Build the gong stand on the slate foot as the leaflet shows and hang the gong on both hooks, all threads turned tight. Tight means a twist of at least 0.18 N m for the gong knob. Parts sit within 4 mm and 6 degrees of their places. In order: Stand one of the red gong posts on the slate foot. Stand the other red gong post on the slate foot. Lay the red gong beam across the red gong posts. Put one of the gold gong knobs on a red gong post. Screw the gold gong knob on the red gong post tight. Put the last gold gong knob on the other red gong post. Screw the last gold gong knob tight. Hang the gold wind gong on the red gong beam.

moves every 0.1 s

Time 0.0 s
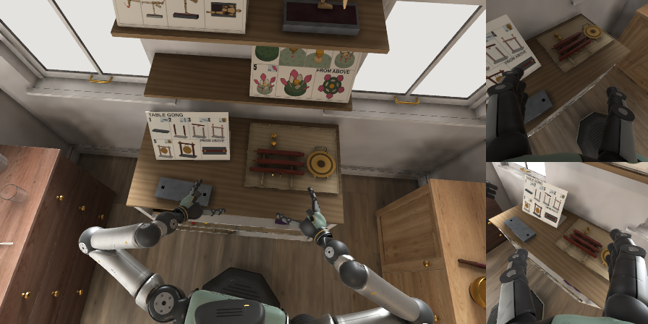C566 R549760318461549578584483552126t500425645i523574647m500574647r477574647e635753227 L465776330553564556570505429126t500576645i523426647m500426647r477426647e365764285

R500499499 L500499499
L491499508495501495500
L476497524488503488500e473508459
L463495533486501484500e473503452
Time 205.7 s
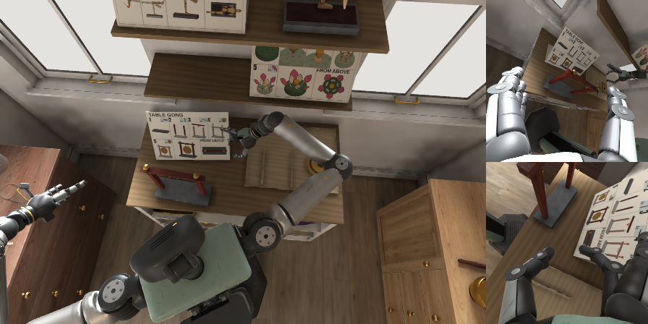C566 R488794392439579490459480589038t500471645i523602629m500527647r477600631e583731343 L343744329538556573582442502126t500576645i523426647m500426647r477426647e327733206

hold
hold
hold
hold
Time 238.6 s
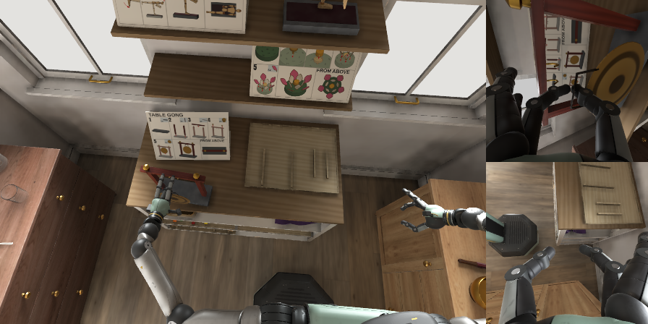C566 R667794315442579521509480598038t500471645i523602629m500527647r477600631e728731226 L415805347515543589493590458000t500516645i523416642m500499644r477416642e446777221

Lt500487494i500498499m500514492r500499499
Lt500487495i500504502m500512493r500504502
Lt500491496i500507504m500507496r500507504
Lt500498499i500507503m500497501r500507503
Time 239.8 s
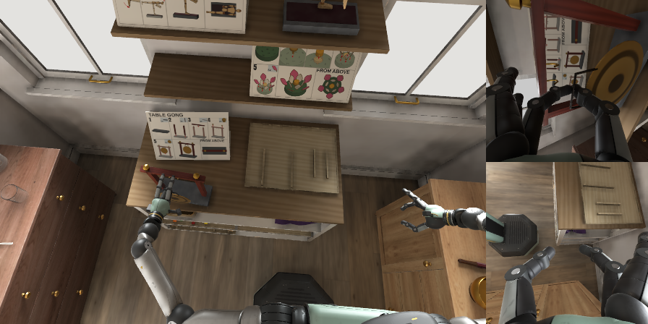C566 R667794315442579521509480598038t500471645i523602629m500527647r477600631e728731226 L415805347515543589493590458000t500515644i523421644m500501643r477420644e446777221

Li500499500m500496502r500500499
Li500493497m500497501r500494497
Lt500492497i500491496m500506497r500492496
Lt500487495i500497498m500514492r500496498
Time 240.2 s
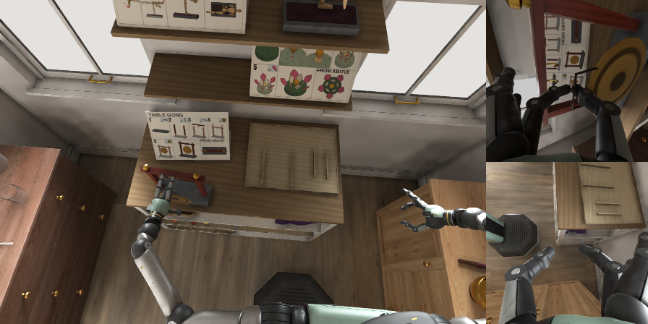C566 R667794315442579521509480598038t500471645i523602629m500527647r477600631e728731226 L415805347515543589493590458000t500515644i523415642m500500643r477415642e446777221

Lt500487495i500502501m500513493r500502501
Li500504502m500510495r500505502
Lt500496498i500507503m500500501r500507504
Lt500499500i500504502m500496502r500504502
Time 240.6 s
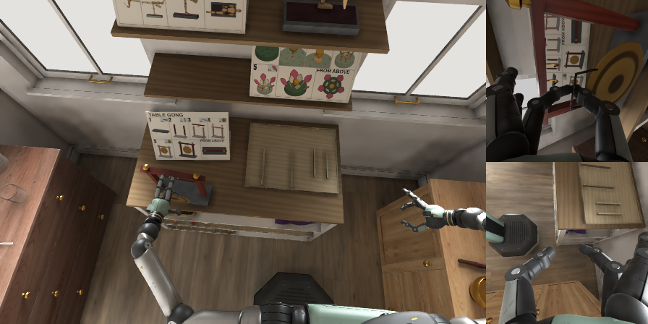C566 R667794315442579521509480598038t500471645i523602629m500527647r477600631e728731226 L415805347515543589493590458000t500515644i523420644m500500644r477420644e446777221

Li500498499r500497499
Lt500496498i500492496m500501499r500492496
Lt500490496i500493497m500509495r500493496
Lt500487494i500499499m500513492r500499499
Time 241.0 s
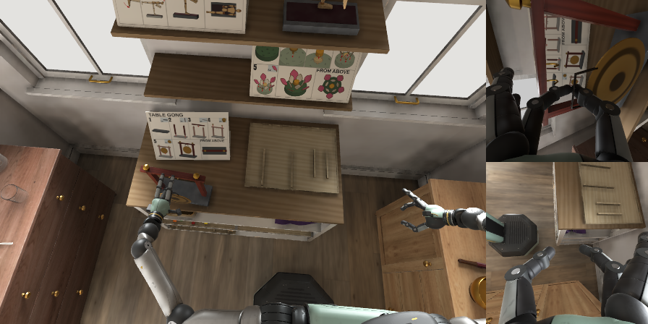C566 R667794315442579521509480598038t500471645i523602629m500527647r477600631e728731226 L415805347515543589493590458000t500515644i523413641m500501643r477414641e446777221

Li500503502r500502501
Lt500491497i500505503m500507497r500507503
Lt500498500i500507504m500497502r500507504
Lt500499500i500501500m500496502r500503501
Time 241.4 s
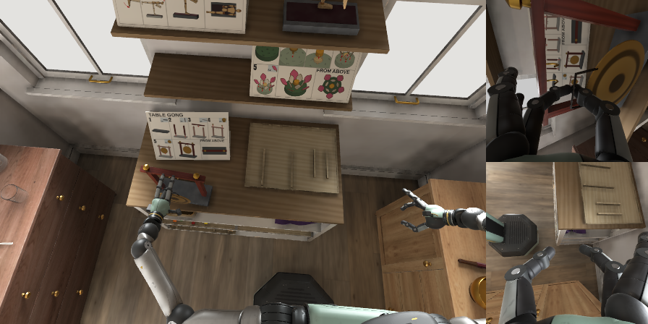C566 R667794315442579521509480598038t500471645i523602629m500527647r477600631e728731226 L415805347515543589493591458000t500515645i523420645m500500644r477420645e446777221

Li500496497r500496498
Lt500493497i500493496m500505497r500492496
Lt500487495i500497498m500513493r500495498
Li500502501m500513493r500501501
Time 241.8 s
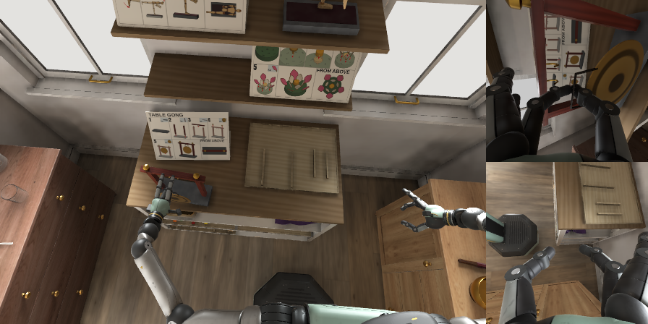C566 R667794315442579521509480598038t500471645i523602629m500527647r477600631e728731226 L415805347515543589493590458000t500514644i523415642m500501643r477414642e446777221

Lt500488495i500505502
Lt500496498i500507503m500501500r500507503
Lt500499499i500505502m500496502r500502501
Li500497499r500499499
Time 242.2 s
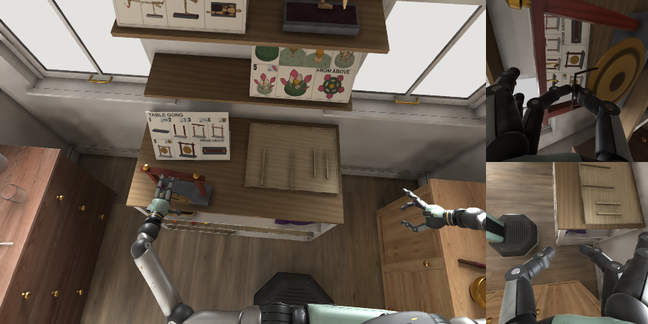C566 R667794315442579521509480598038t500471645i523602629m500527647r477600631e728731226 L415805347515543589493590458000t500516645i523421644m500499644r477419644e446777221

Lt500496498i500492496m500501499r500493496
Lt500490496i500493497m500509495r500495497
Lt500487495i500499500m500513493r500499500
Li500504502r500504502
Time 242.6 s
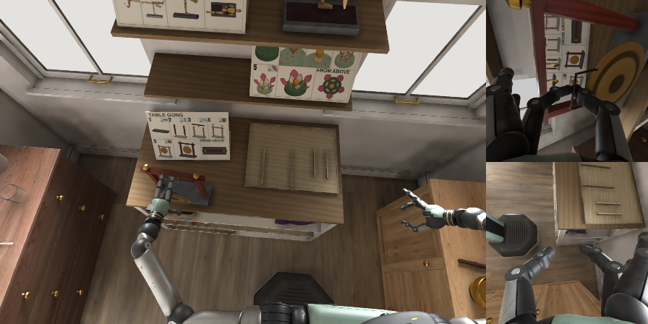C566 R667794315442579521509480598038t500471645i523602629m500527647r477600631e728731226 L415805347515543589493591458000t500514644i523415642m500501643r477415642e446777221

Lt500492497i500507504m500506497r500507504
Lt500499500i500507503m500496502
Li500501500r500501500
Li500495497r500495497
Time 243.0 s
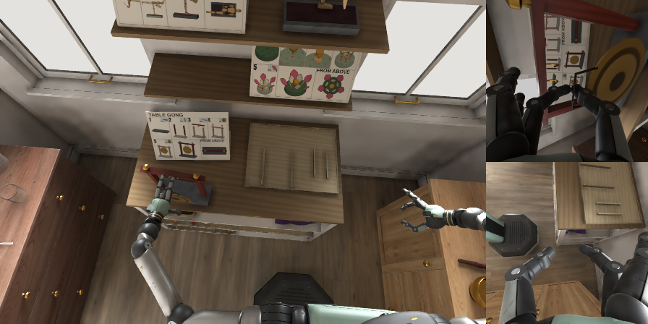C566 R667794315442579521509480598038t500471645i523602629m500527647r477600631e728731226 L415805347515543589493590458000t500516645i523421644m500498644r477420645e446777221

Lt500493497i500491495m500506497r500492495
Lt500487495i500495498m500513493r500496498
Lt500487494i500501501m500513493r500501501
Lt500488495i500505503r500505503
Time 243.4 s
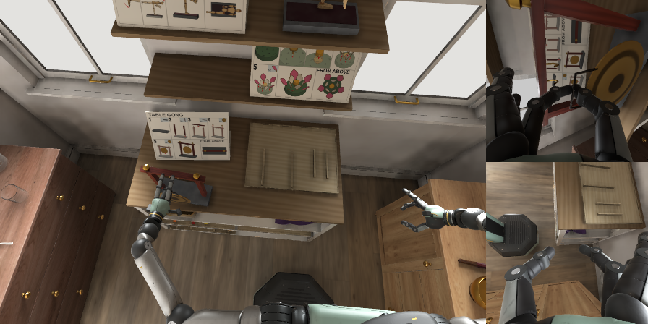C566 R667794315442579521509480598038t500471645i523602629m500527647r477600631e728731226 L415805347515543589493591458000t500514644i523415642m500501643r477416642e446777221

Lt500495498i500507504m500501500r500507504
Lt500499500i500504502m500496502r500504502
Li500498499r500498499
Lt500496498i500493496m500501499r500492496
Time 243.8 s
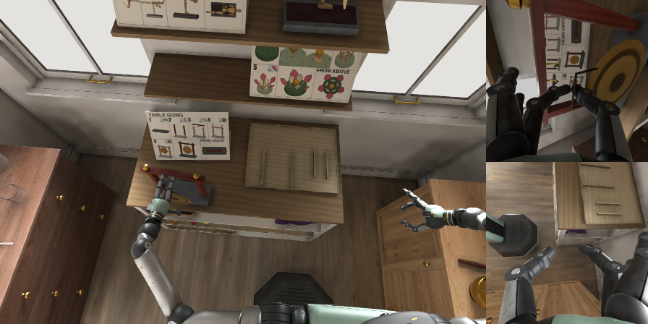C566 R667794315442579521509480598038t500471645i523602629m500527647r477600631e728731226 L415805347515543589493590458000t500516645i523419644m500498644r477419644e446777221

Lt500490496i500494496m500509495r500493496
Lt500487494i500499499m500513492r500499499
Li500504502m500512494
Lt500490496i500507503m500508496r500505503
